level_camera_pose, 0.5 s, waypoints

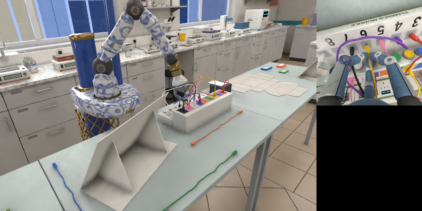R 139 494 1133, 28 94 -19, 96 -28 3, 3, tips 0 -11 146, 7 4 147, -8 4 147. Base. Camera 593, -2 42 91, 100 4 0
R535624533528594481596472503003t500500500i500500500m500500500 B500500500

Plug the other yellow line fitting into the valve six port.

R535626533521598493598479501000t500505497i498495498m501499500
